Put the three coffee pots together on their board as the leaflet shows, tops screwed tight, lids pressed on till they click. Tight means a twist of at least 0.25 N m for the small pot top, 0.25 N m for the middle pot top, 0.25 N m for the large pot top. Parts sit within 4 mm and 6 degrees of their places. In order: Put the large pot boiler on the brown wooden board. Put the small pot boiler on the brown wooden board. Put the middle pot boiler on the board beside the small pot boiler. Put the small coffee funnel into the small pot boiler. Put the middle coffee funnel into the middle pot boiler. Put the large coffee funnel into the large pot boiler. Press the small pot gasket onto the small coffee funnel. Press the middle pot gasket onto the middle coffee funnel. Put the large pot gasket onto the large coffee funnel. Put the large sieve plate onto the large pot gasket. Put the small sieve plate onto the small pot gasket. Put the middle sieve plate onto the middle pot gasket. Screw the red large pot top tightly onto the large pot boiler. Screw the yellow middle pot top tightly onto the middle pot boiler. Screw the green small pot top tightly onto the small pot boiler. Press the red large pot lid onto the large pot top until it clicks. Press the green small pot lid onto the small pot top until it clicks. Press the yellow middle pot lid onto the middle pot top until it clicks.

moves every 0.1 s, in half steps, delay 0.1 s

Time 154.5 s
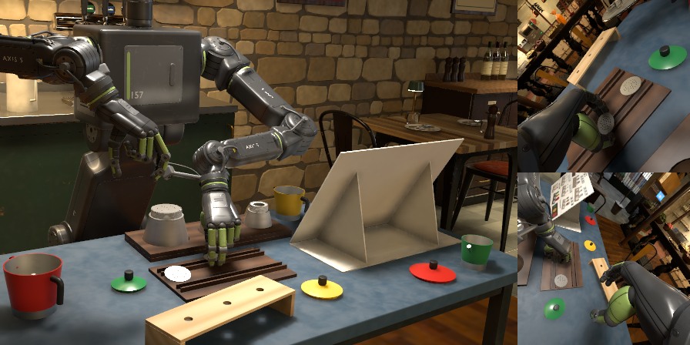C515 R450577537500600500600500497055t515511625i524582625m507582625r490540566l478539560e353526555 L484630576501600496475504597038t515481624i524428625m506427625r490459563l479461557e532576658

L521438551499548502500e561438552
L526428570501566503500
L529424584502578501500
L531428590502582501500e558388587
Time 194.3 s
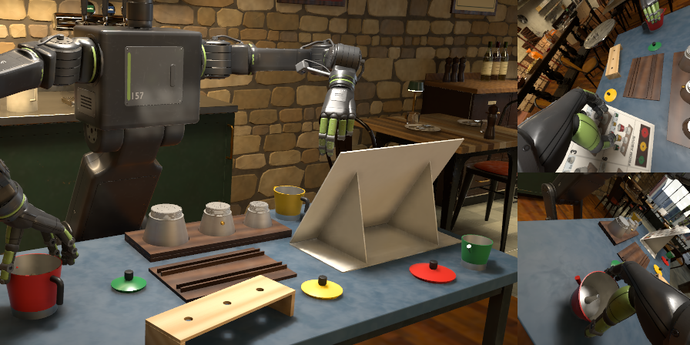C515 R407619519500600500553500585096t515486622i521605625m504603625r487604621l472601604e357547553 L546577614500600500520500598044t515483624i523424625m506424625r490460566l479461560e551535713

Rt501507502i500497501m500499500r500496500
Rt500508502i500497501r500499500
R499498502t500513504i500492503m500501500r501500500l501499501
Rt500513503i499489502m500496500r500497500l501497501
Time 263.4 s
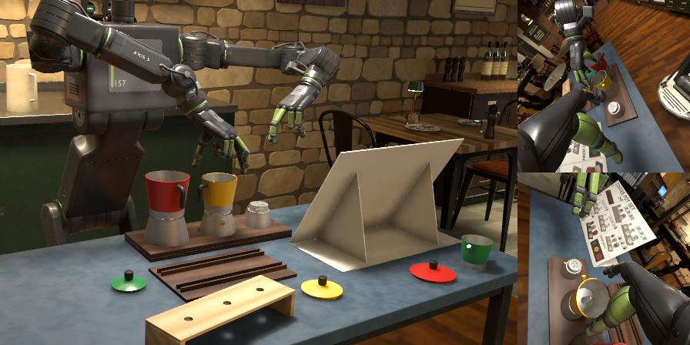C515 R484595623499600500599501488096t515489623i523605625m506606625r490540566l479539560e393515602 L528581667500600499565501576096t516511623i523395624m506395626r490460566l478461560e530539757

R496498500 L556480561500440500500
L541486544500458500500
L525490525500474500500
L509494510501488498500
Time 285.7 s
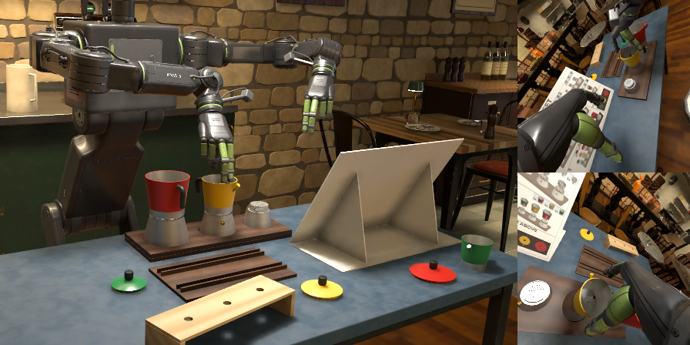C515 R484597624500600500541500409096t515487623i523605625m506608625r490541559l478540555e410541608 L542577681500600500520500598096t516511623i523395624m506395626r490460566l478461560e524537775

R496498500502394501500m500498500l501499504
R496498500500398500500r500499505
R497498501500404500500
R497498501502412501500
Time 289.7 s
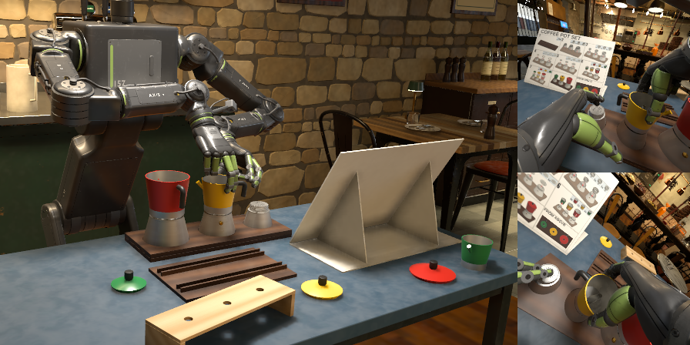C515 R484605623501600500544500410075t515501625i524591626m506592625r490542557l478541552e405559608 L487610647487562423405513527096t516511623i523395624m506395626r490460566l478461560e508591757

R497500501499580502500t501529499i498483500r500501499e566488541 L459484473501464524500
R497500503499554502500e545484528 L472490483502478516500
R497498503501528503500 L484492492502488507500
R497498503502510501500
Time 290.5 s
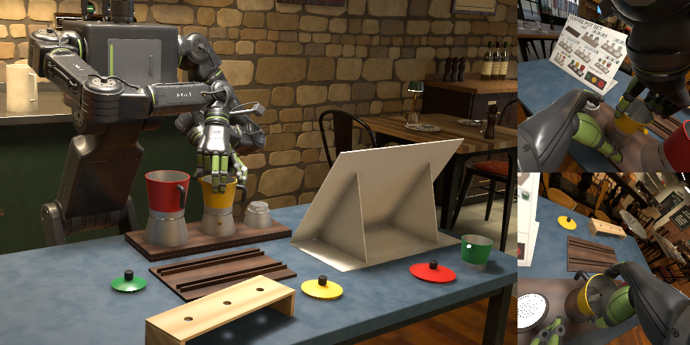C515 R484605623500600499501499400075t515501625i524591626m507592625r490543557l478542551e415557615 L481607643494562421400500507096t516511623i523395624m506395626r490460566l478461560e499601744

L498506493
L498518482
R496498500 L499532465
L500544455
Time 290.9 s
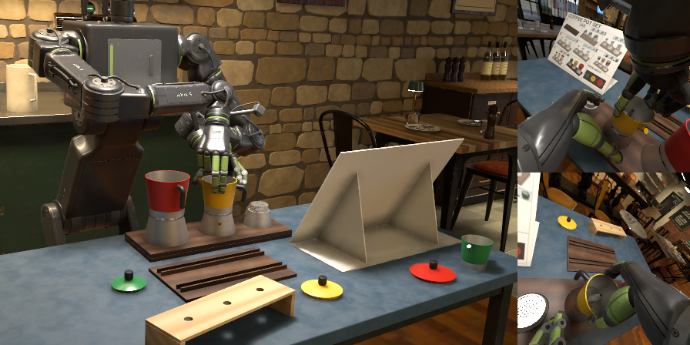C515 R484605623500600499501499400075t515501625i524591626m507592625r490543557l478542551e416557615 L482611640494562421400500507096t516511623i523395624m506395626r490460566l478461560e498602743

L501548453
L500546455
L503542458
L503540465
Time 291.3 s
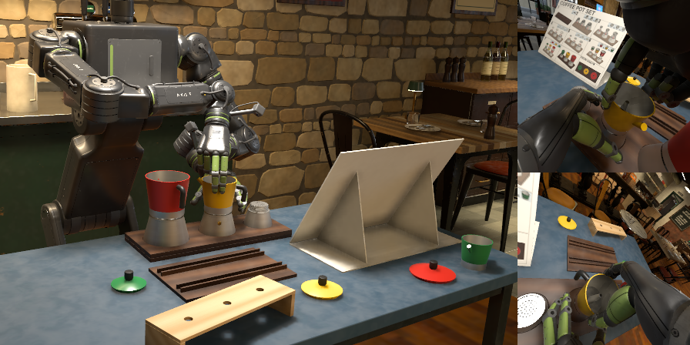C515 R484605623500600499501499400075t515501625i524591626m507591625r490543557l478542551e415557614 L483621630494562422400500508096t516511623i523395624m506395626r490460566l478461560e494604737

R497498501 L501528475
L500516485t499491502i500507501m500505500
L498506493t499485502i500514501m500511500
L498500499500502500500i500513500m500511499
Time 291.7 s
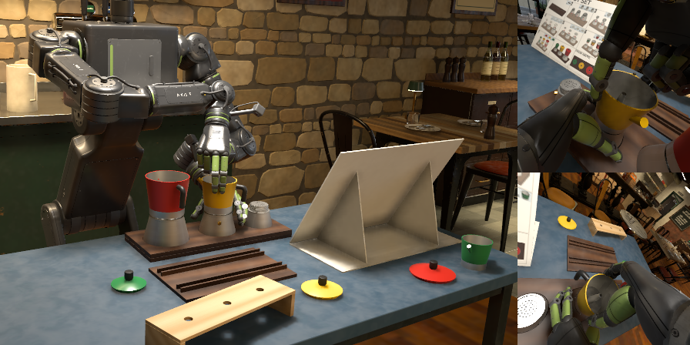C515 R484605623500600499501499400075t515501625i524591626m507591625r490543557l478542551e416557615 L483627624494562422400500508089t515505624i523402626m506400626r490460566l478461560e491605734

Lt500492500i500511500m500511500
Lt500507500i500504500m500512500
Lt500504500i500502500m500502500
L497498501t500496501i500504501m500504500r500500498l501500498
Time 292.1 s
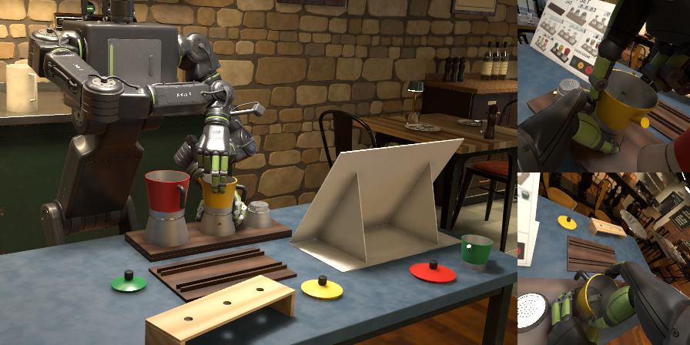C515 R484605623500600499501499400075t514501625i524591626m507592625r490543557l478542551e415557614 L483627625493562422400500508079t515504625i523411625m506409626r490460566l478461560e492605734

Lt501482502i500508500m500506499r500500497
Lt501481502i500509500m500508499l501500497
Re501492498 Lt500484501i499509500m500509499r500500497
R497498501503508499500e508484501 Lt500484500i499510500m500510499r500500497l500500498
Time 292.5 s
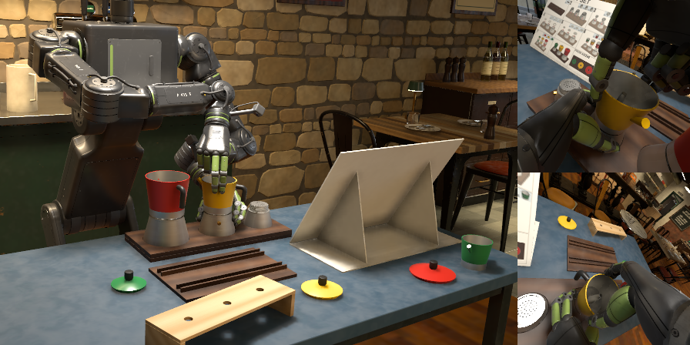C515 R484605623500600499501499400075t514501625i524591626m507592625r490543557l478542551e415557614 L483627625493562422400500509071t515498627i524413626m506409625r490460563l479461557e492605734

R497498501503520499500e515478506 Ll500500498
R497498501502536501500e528476517 Lr500500497l500500498
R499500502502548501500e534472524 Ll500499498
R499500502502556501500e535480531 L497498501e508496497
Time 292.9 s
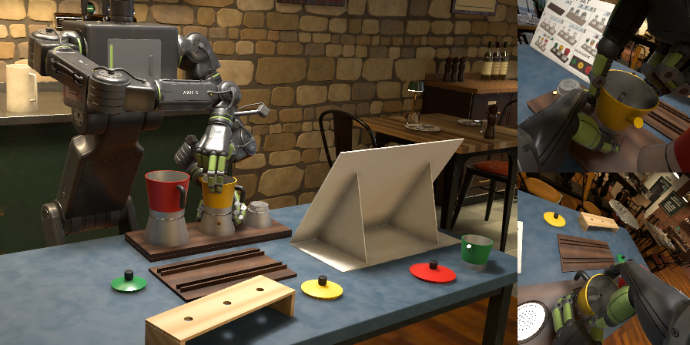C515 R484605623500600500482499402075t514501625i524591626m507592625r490543557l478542551e419552616 L483627624493562422400500508071t515497626i524413626m507410625r490460560l479460555e492605734

R497500501501560498500e533490532 Lr500499498l500499498
R497500501501560498500t505528500m499483498r500500499e534488535
R497500501503556499500t508528500e529480531
R497500501503542499500 Lt504483500i499510499m499511499r499499499l500499498
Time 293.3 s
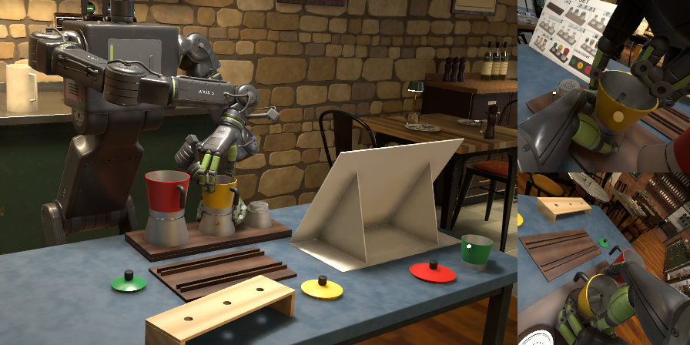C515 R484605623500600499438499421075t509502625i525591626m507592625r490543556l478542551e428547624 L483627624492562422400500509071t513498626i524414626m507410625r490459558l478459552e493604734

R497500501503528499500t511528500e513494516
hold
R499500504503506499500t513528500i496483500 Lt506482501r500499499
R499500504503504499500
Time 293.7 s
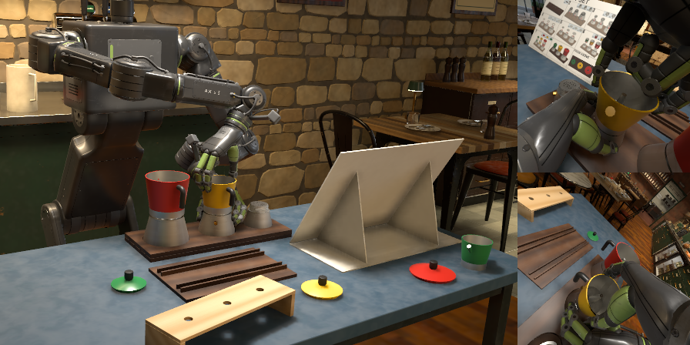C515 R484605623499600499430499429075t510502625i525591626m508592625r490543556l478542551e429546626 L483627625492562422400500510070t512498625i524414625m507411625r490458557l478458551e493604734

Rt514528500 Lt508482501r500499499
hold
hold
R499498502t507514501i498491500m499491499 L498500499500498500500t503491501i499505500m499505500
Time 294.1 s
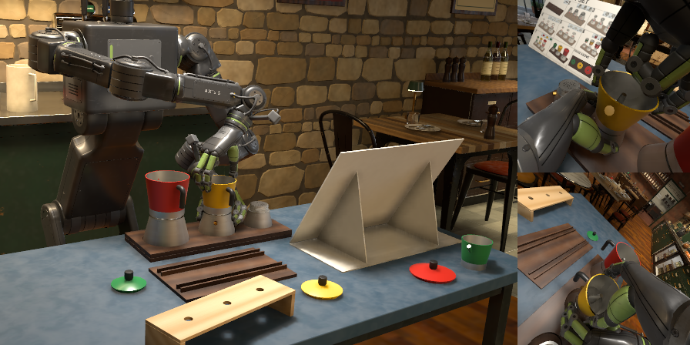C515 R484605623499600499430499429075t511502625i525591626m508592625r490543556l478542551e429546626 L483627625492562422400500510070t513498625i524414625m507411625r490457556l478458551e493604734

R499496502503502499500t499500500i500499500m500499500 L497498501500500500500t499500500i500499500m500500501
R499492502503500499500t499498500i500502500m500502500 L496492505500498500500t499502500i500498500m500498500
R499488502t499496500i500504500m500504500 L495484513500496500500t499504500i500496500m500496500
R497482501501500498500t502490499i499511500m500512500r500499502l500500501e501486498 L492470525500496500500t500509499i500486500m500486499r500501502l500501501
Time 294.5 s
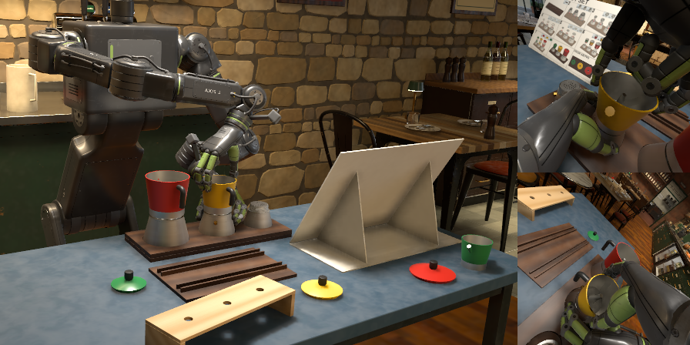C515 R484604623499600500430500428081t510499625i525594625m508596625r490543556l478542551e429545626 L483626626492562422400500510075t513500625i525411625m507409626r490457556l478458551e493604735

R495478502t504489498i499511499m499513500r500497503l501497503e500480496 L492458536t501510498i499484499m500485499r500503503l501502505
R496476500t504493499i498508499m499509500r500499505l500499503e501480498 L494450543t502507498i499489499r500502506l500501504e513494522
R496478499m499502500r500499503l501498505e502482501 L492450546500498500500t502504499i499495499m500496500r500501504l501502504e512490524
R498478499m499498500r500500502l501499504e502480501 L492448546l500501505e512488524
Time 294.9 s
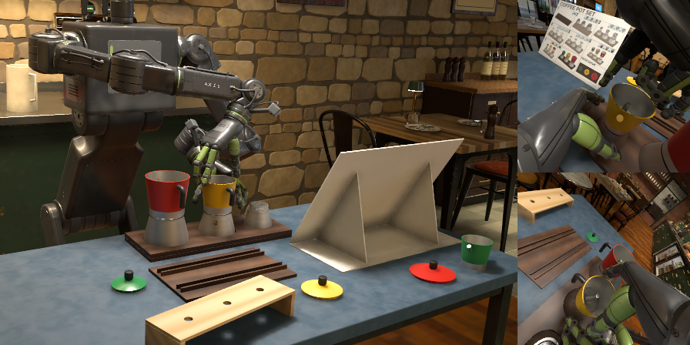C515 R484600623500600500430500428096t514489623i524604625m507607625r490541560l478540554e429542625 L482617634493562422400500508096t514509624i524396625m507394625r490460560l478460555e495604738

R498482499t501500500r500501504l500500503e502486501 L493454545t501502500r500500502e513492522
R497484501r500500504l500500502e500486500 L495460535r500500502
R496490500l500500502 L496474522r500500502
R496494500 L497486512r500500502l501500501
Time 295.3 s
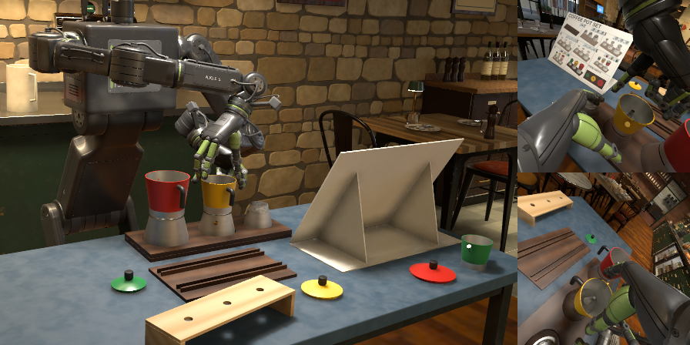C515 R484597623500600500430500428096t515489623i523605624m506605625r490541564l478540558e429538625 L481608642494562422400499508096t515512623i524395624m507394625r490460563l478461559e498602743

Rr500499501 Lr500500502
Rr500499501 Lr500500502
hold
R496496500500498500500r500500501 L498498499
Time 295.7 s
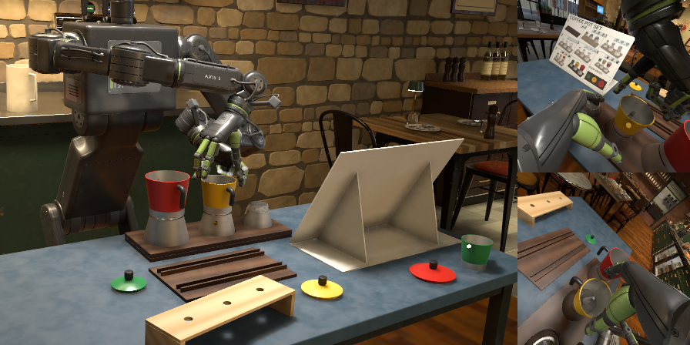C515 R484597623500600500430500428096t515489623i523605624m506605625r490540565l478539559e429538625 L482607643494562422400500508096t515512623i524395624m507394625r490460565l479461560e498602744

R493488497500492500500 L508490501503506499500
R486478492500482500500 L523480501507516498500t500493501i500505501m499505500e540462513
R478458485500462500500 L547466501517530496500e572430524
R468440479500444500500e446438446 L570452502524542494500t500493501i500506501m500505500e592400534
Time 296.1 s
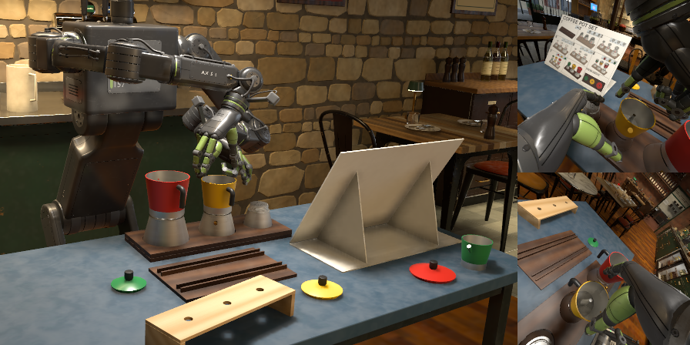C515 R482592622500600500443500418096t515489623i523605624m506605625r490540566l478539559e425533620 L487604643486567427402500520094t515507624i523399625m506398625r490460566l479461560e507595746

R457434472500430500500e425408445 L585440503527552491500i500504500m500505500e595378542
R448436469500424500500e408404445 L588432505528556489500e583370541
R436448462500420500500e386432440 L591428508527560485500m500503500
R428464454500418500500 L591426508526560482500
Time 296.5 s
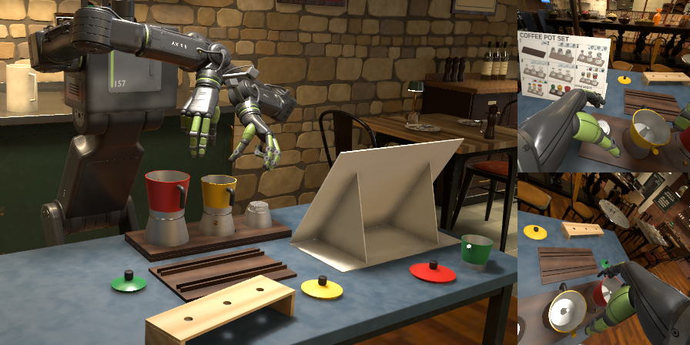C515 R473580616500600500488500401096t515489623i523605624m506605625r490540566l478539559e411518611 L504594645469580449415500552086t515504624i523403626m506402625r490460566l479461560e521575753

R420480447501416503500 L586424517525562480500
R415492443501414503500 L574424531522564476500t500502499i500502500m500502500
R413498442500416500500 L558426551517564472500t500502500i501500500m500501500
R413498447500418500500 L540428567514562471500t499500500
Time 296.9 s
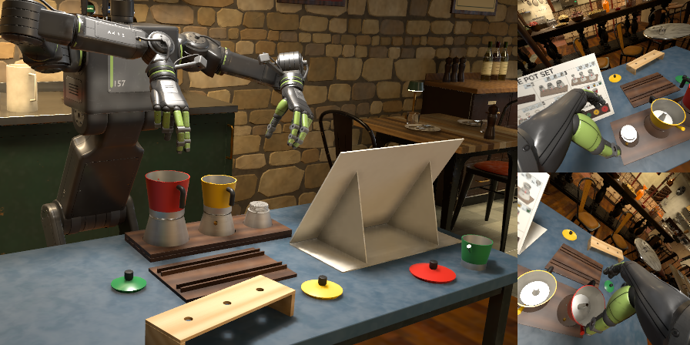C515 R456577604500600500550500413096t515489623i523605624m506605625r490540566l478539559e378515598 L522578651467592480447500585085t515504625i523404626m506404625r490460566l479461560e528556756

R420498451499424502500 L531434574511556472500t500499500i500499500m500499500
R430498455500432500500 L526442570508550475500
R436500455500436500500 L523448567505548476500
R438500456500438500500 L522450564503546475500
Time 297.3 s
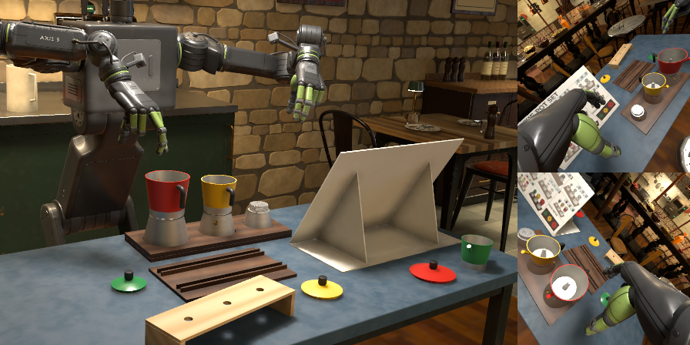C515 R440577594500600500588500452096t515489623i523605624m506605625r490540566l478539559e345523598 L530565667482598497485501599085t515503625i524403626m506403625r490460566l479461560e528548761

R439500459500440500500 L521452562502546477500
R447498464500448500500 L517458554501538481500
R462496476500462500500 L513470539499526487500
R478496489500478500500 L506482522499514491500
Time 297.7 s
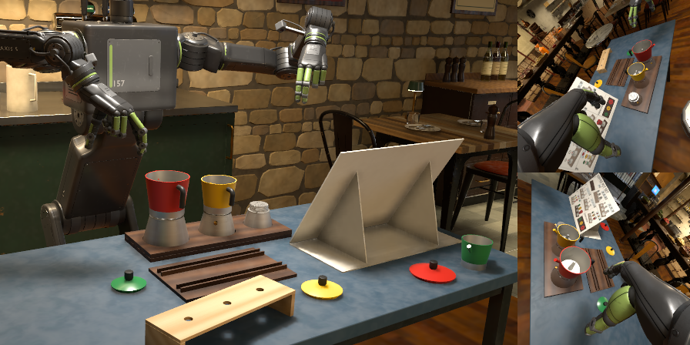C515 R427577585500600500600500493096t515489623i523605624m506605625r490540566l478539559e330529603 L535555680499600500517500599085t515503625i524403626m506403625r490460566l479461560e527543767

R493498497 L501492509
L499498502500502500500
hold
hold
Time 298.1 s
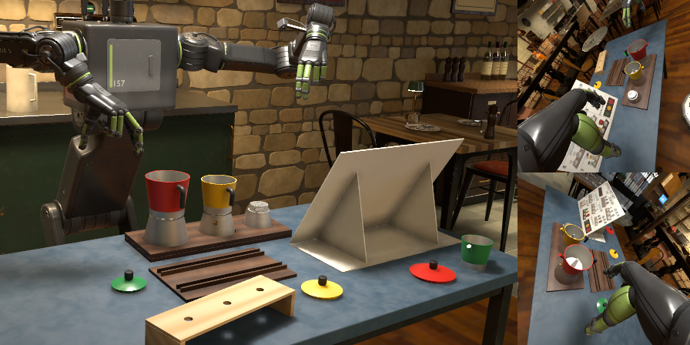C515 R427577584500600500600500497096t515489623i523605624m506605625r490540566l478539559e330530603 L536554680500600500520500598085t515503625i524403626m506403625r490460566l479461560e527543767

B500501499
B499503497
L499498504 B497507495
B496511492
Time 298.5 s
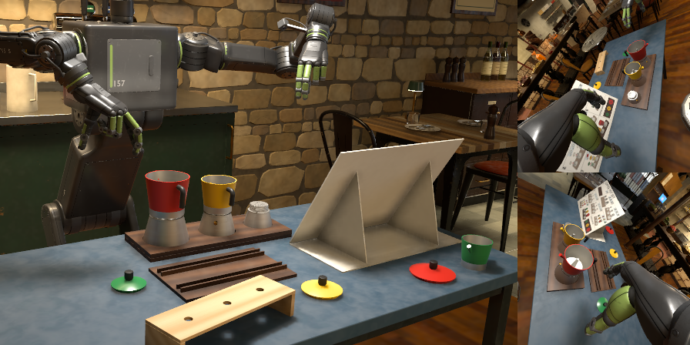C515 R426577584500600500600500496096t515489623i523605624m506605625r490540566l478539559e330530604 L536554680500600500520500598085t515503625i524403626m506403625r490460566l479461560e528543767

B494514488
B493517485
B492521483
B491525480
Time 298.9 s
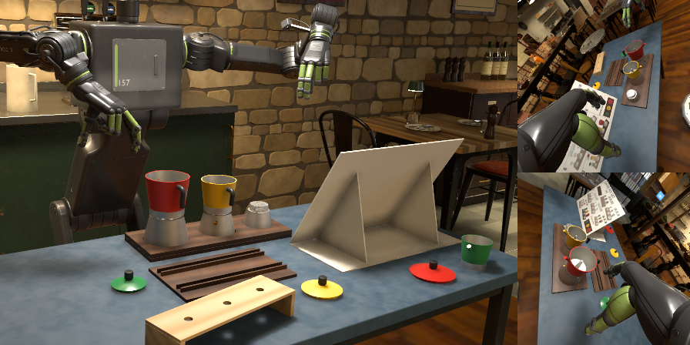C515 R424577591500600500600500492096t515489623i523605624m506605625r490540566l478539559e329530615 L538554682500600500525500597085t515503625i524403626m506403625r490460566l479461560e534543769

B490528477
B489532474
B488535472
B486538469
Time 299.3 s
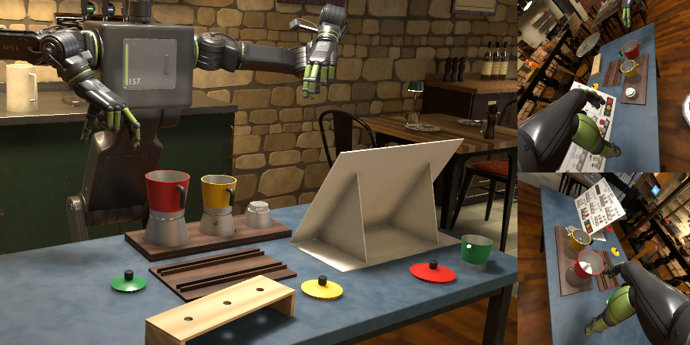C515 R423577602500600500599500484096t515489623i523605624m506605625r490540566l478539559e330530633 L543554683500600500532500595085t515503625i524403626m506403625r490460566l479461560e546543771

B485540466
B485544464
B484547462
B483549460
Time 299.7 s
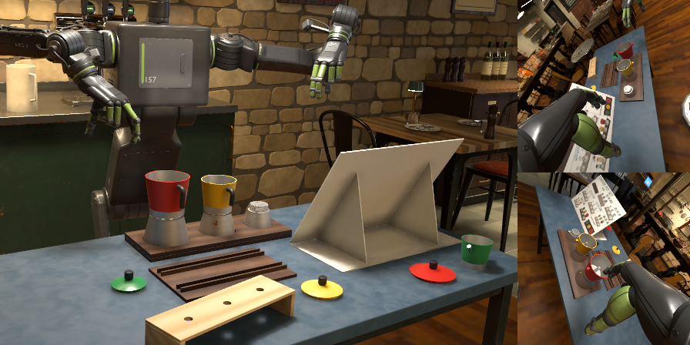C515 R421577615500600500597500475096t515489623i523605624m506605625r490540566l478539559e331530652 L549554685500600500541500591085t515503625i524403626m506403625r490460566l479461560e558543772

R503498503 B482551458
B482554456
B481557454
B480559452
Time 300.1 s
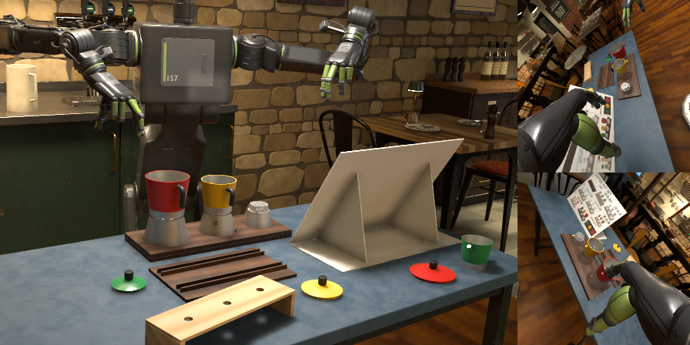C515 R422577634500600500593500463096t515489623i523605624m506605625r490540566l478539559e337530681 L557554686500600500553500585085t515503625i524403626m506403625r490460566l479461560e577543771

B479561450
B479562449
B479564448
B478565447
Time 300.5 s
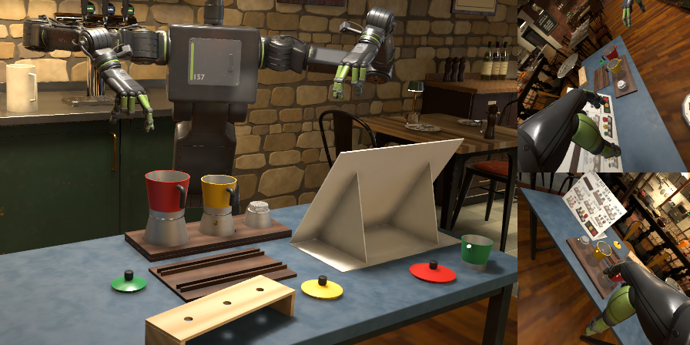C515 R425577655500600500586500449096t515489623i523605624m506605625r490540566l478539559e348530714 L567554687500600500565500576085t515503625i524403626m506403625r490460566l479461560e599543767

B478567446
B478568445
B478569444
B477569443
